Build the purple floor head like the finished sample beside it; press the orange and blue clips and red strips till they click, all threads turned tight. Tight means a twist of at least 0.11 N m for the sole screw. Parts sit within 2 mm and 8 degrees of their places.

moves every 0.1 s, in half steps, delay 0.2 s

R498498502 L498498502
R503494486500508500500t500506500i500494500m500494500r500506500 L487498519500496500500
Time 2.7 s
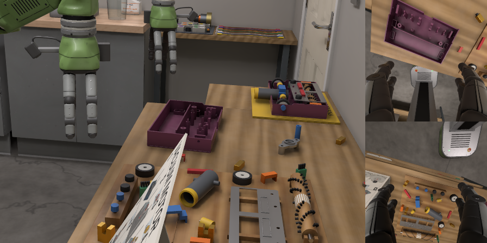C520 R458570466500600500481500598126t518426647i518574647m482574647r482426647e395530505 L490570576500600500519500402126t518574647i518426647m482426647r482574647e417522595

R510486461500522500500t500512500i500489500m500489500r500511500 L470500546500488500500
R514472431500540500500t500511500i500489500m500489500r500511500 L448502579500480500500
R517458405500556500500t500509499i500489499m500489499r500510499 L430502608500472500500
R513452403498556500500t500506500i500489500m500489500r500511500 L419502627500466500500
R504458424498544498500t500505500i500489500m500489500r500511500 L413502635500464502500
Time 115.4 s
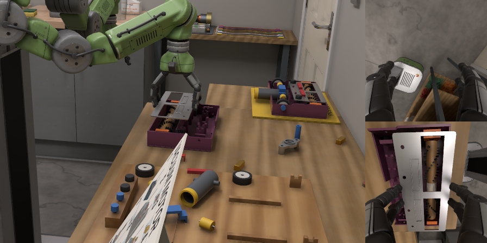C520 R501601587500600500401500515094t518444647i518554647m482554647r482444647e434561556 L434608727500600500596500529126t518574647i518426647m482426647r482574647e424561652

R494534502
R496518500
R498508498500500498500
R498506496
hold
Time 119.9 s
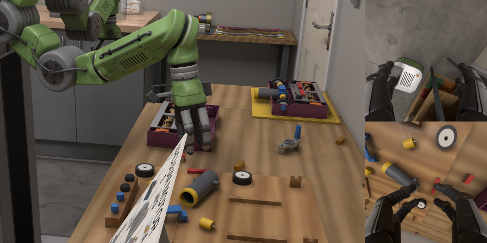C520 R513599502519597487488516598029t519474646i518518645m482519645r482481645e435567537 L434608727500600500596500529126t518574647i518426647m482426647r482574647e424561652

R517498371505552482500t500498502i500511503m500511503r500489503
R517498371505552482500
R517498373507552482500
R516500381507550480500t500498500
R513506407505540484500
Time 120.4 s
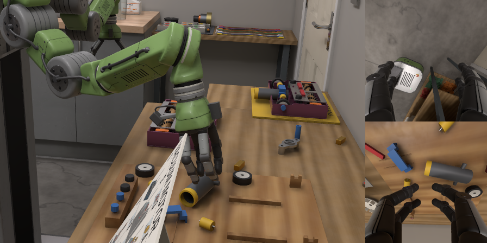C520 R518599467526595482538507592029t519477647i518522646m482522646r482478646e444566523 L434608727500600500596500529126t518574647i518426647m482426647r482574647e424561652

R509512437503528488500
R504508470502514492500
hold
hold
hold
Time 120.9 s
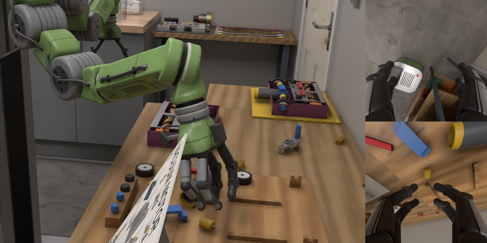C520 R521602452531593479557499582031t519476646i518523646m482524646r482476646e447564515 L434608727500600500596500529126t518574647i518426647m482426647r482574647e424561652

hold
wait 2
R500500502
hold
R498498502
hold
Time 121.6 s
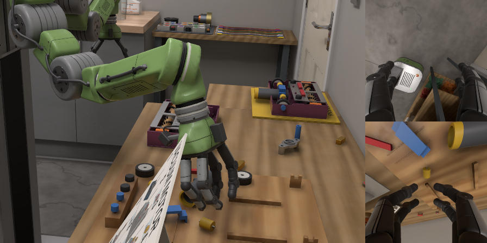C520 R521602453531593479557500582031t519476646i518523646m482524646r482476646e447564516 L434608727500600500596500529126t518574647i518426647m482426647r482574647e424561652

hold
R498524504500502500500
R498550506
R498558506500502500500
R496550502
R496530500
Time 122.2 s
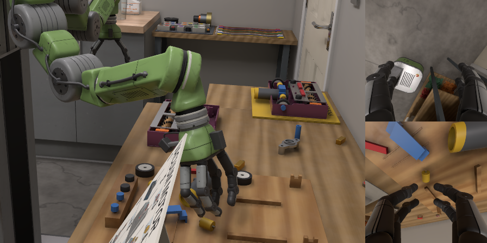C520 R521609453530593479558500582031t519476646i518523646m482524646r482476646e445567517 L434608727500600500596500529126t518574647i518426647m482426647r482574647e424561652

hold
hold
hold
hold
R500500500t500502500i500498500m500497500r500502500
R500502500t500508500i500492500m500492500r500508500
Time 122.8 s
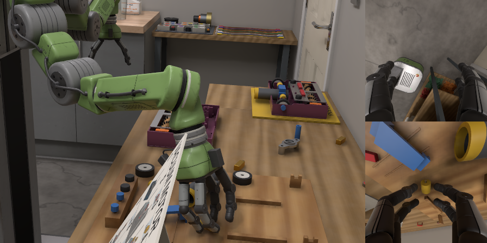C520 R521614453530593478558500581031t519476646i518523646m482524646r482476646e445568518 L434608727500600500596500529126t518574647i518426647m482426647r482574647e424561652

Rt500511500i500489500m500488500r500511500
Rt500511500i500489500m500489500r500511500
Rt500505498i500492497m500492497r500508497
R498496502t500512494i500481491m500484492r500516492
R498478500t500519489i500470483m500476485r500524486
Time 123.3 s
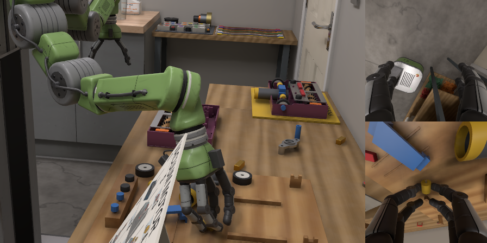C520 R521614453530593478558500581016t519485647i518517647m482511646r482488646e445568518 L434608727500600500596500529126t518574647i518426647m482426647r482574647e424561652

R498456500t500521489i500470484m500478487r500521488
R498446500t500522489i500469484m500479489r500520489
R498446504m500480489
R499452514502504500500
R498462534504510502500
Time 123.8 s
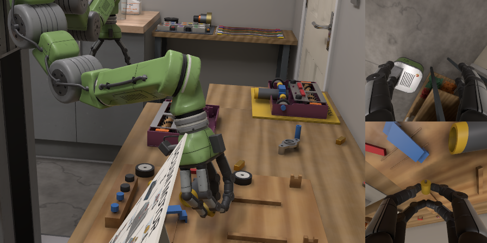C520 R521604454531593478558500581013t519486646i518515646m482505642r482494642e446566517 L434608727500600500596500529126t518574647i518426647m482426647r482574647e424561652

R498478572506520504500
R498492608508530504500
R497498628510536503500
R497500634510538503500
R497500634510538503500
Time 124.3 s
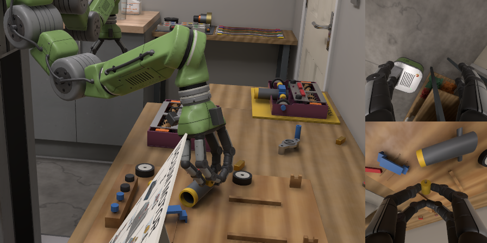C520 R520599475524595478574497567013t519486646i518515646m482505642r482494642e444568527 L434608727500600500596500529126t518574647i518426647m482426647r482574647e424561652

R497500634508538504500
R497502634508538506500
R497502634508536506500
R497500634508538504500
R497500634506538504500
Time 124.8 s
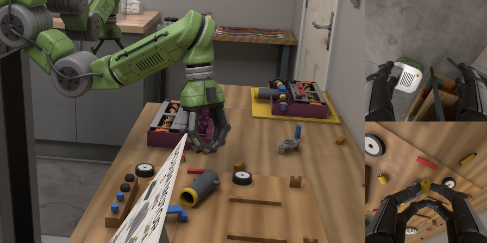C520 R519599511513597478593496537013t519486646i518515646m482505642r482494642e442570540 L434608727500600500596500529126t518574647i518426647m482426647r482574647e424561652

R497500634506538504500
R497500634504538504500
R497500632504538504500
R497500626504536504500
R497500602502530504500
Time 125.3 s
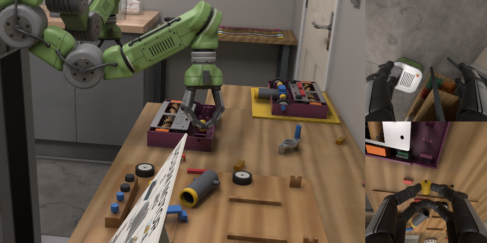C520 R518599547502598478600498503013t519486646i518515646m482505642r482494642e446566551 L434608727500600500596500529126t518574647i518426647m482426647r482574647e424561652

R496500570502520504500
R496500536502510502500
R497500510502504500500
R498498500 L498498498
hold
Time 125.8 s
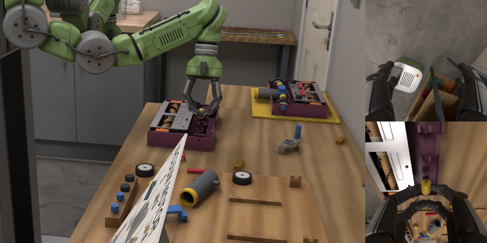C520 R518599564497598479599500486013t519486646i518515646m482505642r482494642e449560557 L434608727500600500596500529126t518574647i518426647m482426647r482574647e424561652

hold
R498490498e498488500 L498490500e500490500
R498474498e498474500 L498474498e500476500
R498464498e500466500 L498464498e500466500
R498468498e500470500 L498468498e500468500
